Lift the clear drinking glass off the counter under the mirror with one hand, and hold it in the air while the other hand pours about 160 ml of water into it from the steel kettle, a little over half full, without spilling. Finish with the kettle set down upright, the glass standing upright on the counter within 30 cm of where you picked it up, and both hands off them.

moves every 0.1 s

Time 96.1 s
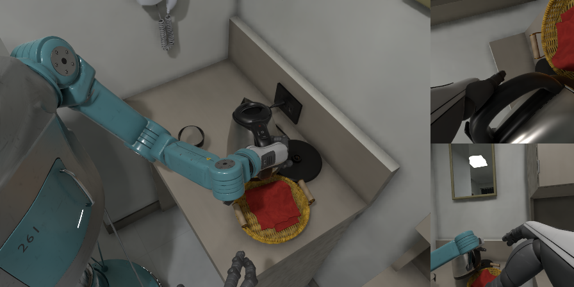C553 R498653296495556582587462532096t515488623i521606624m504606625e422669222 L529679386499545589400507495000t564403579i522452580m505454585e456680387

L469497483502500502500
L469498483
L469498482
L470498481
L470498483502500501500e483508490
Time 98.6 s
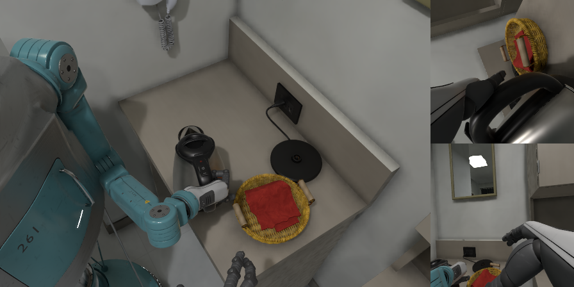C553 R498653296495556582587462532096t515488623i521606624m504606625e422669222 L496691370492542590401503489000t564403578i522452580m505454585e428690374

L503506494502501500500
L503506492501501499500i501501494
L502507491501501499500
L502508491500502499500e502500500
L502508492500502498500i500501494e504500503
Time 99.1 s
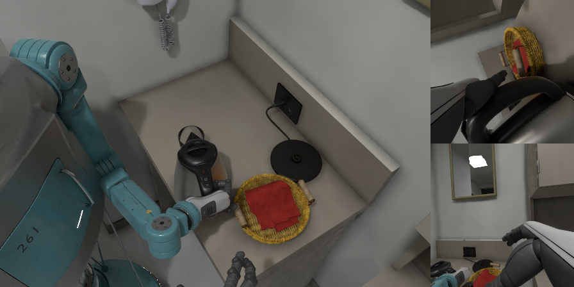C553 R498653296495556582587462532096t515488623i521606624m504606625e422669222 L497696366495542591401506492000t566404579i522453578m505453581e429690372

L503507492500501498500e503500501
L503507492500501498500e502500498
L502507492499501498500m500501494e502500500
L501505494499501499500i500501495e504500502
L501502497m500501495e503499502
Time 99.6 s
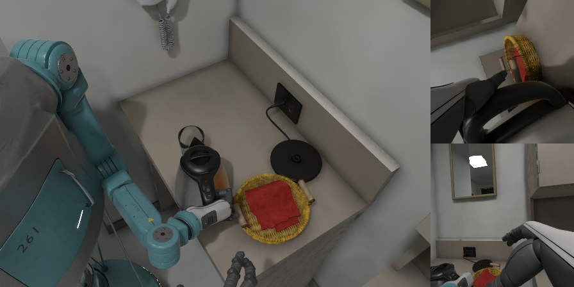C553 R498653296495556582587461532096t515488623i521606624m504606625e422669222 L499700362498542591401509493000t566404579i522455576m505454578e431690372

Li500501495m500501495e501500502
L500499500
hold
Li501501495m500501495
L499501501498500499500t499500501i500500498m500500499
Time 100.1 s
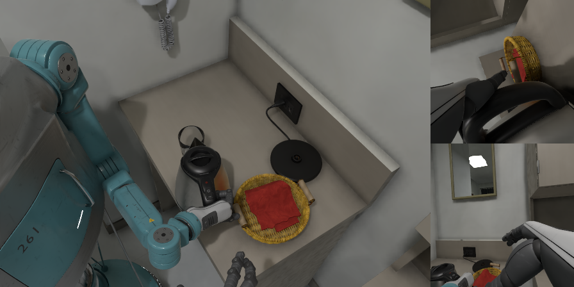C553 R498653296495556582587461532096t515488623i521606624m504606625e422669222 L499700362498543590401509493000t566404579i522456576m505455577e431689372

L499503501i500491511m500491512
Li501475526m499474530
L500501501500500500500t500501500i501467527m500469530
Li500477516m500470521
Lt500501500i501484506m499483508
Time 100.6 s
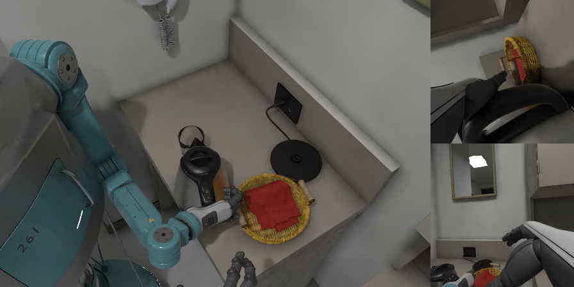C553 R498653296495556582587461532096t515488623i521606624m504606625e422669222 L499701362498544590401510493000t566405580i522426603m505422609e431689372

Lt499500500i501493502m500490503
Lm500496501
hold
Lt499499500i500499500
hold
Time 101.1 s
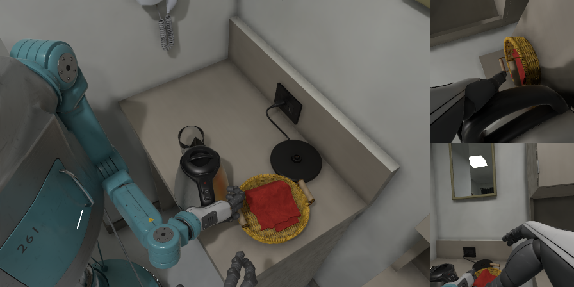C553 R498653296495556582587461532096t515488623i521606624m504606625e422669222 L499701362498544590401510493000t564405579i523420605m505416611e431690372

Lt499499501
hold
hold
hold
Lt498499500
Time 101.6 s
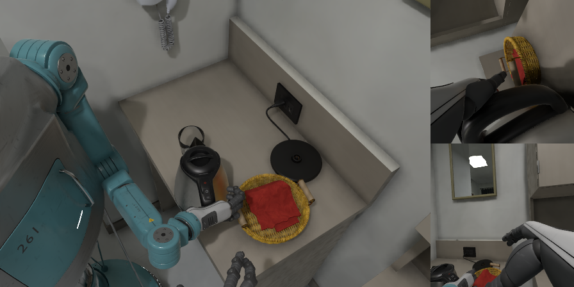C553 R498653296495556582587461532096t515488623i521606624m504606625e422669222 L499701362498544590401510493000t564404580i523420605m505416611e431690372

Lt497499499
hold
Lt500500499
Lt503502500
Rt518509502i501507497m500503500
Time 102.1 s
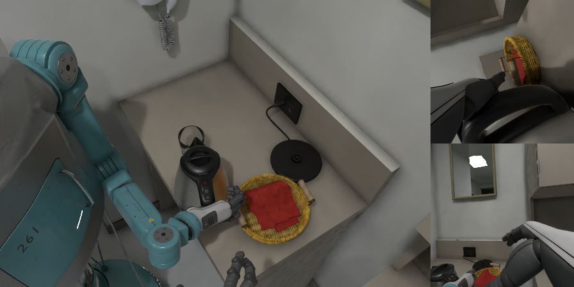C553 R498653296495556582587461532096t515488623i521606624m504606625e422669222 L499701362498544590401510493000t563404579i523420605m505416611e431690372

Rt548539497i502520490m500516497 Lt503502501
Rt560569479i504529482m500529491
Rt540590459i505532475m500538481
Rt502583454i504521481m500531480
Rt482554468m500517488
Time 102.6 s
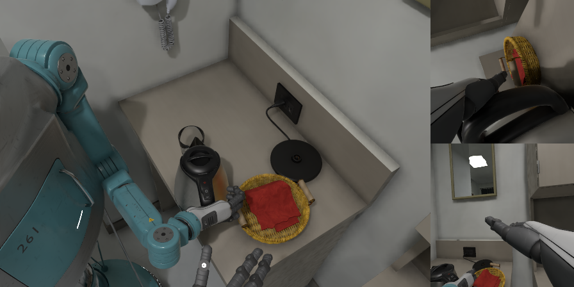C553 R498652296495556582587461532041t575587582i526639602m504648607e422669222 L499701362498544590401510493000t565405580i523420605m505416611e431690373

Rt479526485i501504496m500505495
Rt488508497i500495504m501496503 Lt500499500
Rt498501500i498472512m501479512
Rt503496503i497451509m501455513 Lt499499499
Rt503496504i497449498m500445504 Lt498499499
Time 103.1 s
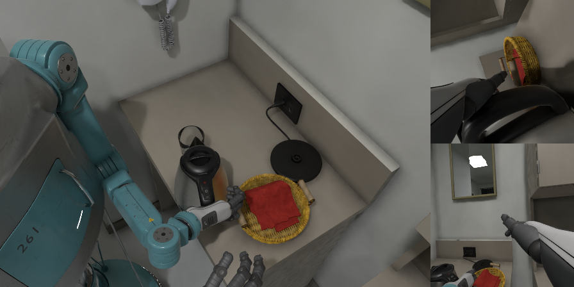C553 R498653296495556582587461532000t561600577i524603613m505619619e422669222 L499701362498544590401510493000t565404580i523420605m505416611e431690373

Rt503496503m500454495 Lt498499499
Rt503497502m500476492 Lt500501500
Ri500496497
hold
Rt501499500 L499500499
L499498496499502499500
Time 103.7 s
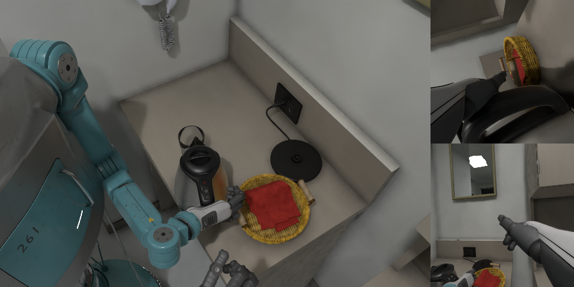C553 R498653296495556582587461532000t564596580i523580604m505584611e422669222 L499701362498544590401510493000t564405580i523420605m505416611e431690372

L498496492497503499500
L497494488496505499500
L496493485495506498500
L495491483494506497500e500500500
L494488481493505496500e502499499
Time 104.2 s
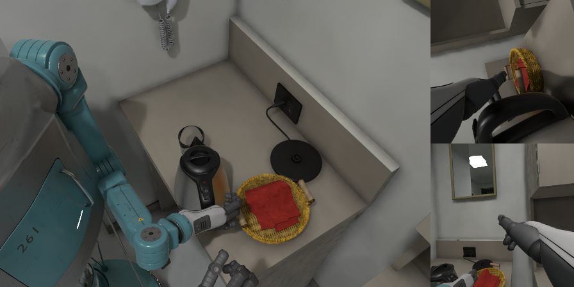C553 R498653296495556582587461532000t564596580i523580604m505584611e422669222 L498698356506550586401513500000t564405580i523420605m505416611e429690372

L494485482491504495500e500499497
L495484484488504495500e501500498
L499483491485504495500e502500503
L505483501483503495500
R500503501501500500500 L513485512481503496500
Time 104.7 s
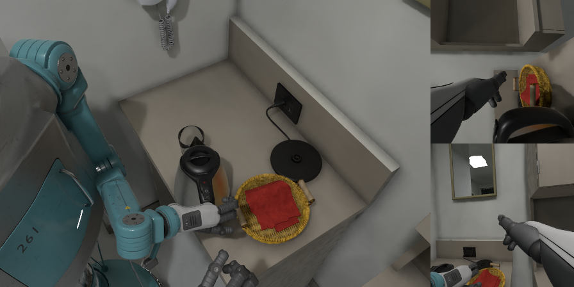C553 R498652296495556582587461532000t564596580i523580604m505584611e422669222 L497690349519569570403523504000t564405580i523420605m505416611e430690373

R499506501502499500500 L519487521479503497500
R498509501504498500500 L525487528476503498500
R497511502505498500500 L529487534474503498500e507500526
R496515503507497500500 L531488536473503498500e515496539
R496517504508496500500 L530489536473502498500e515493543
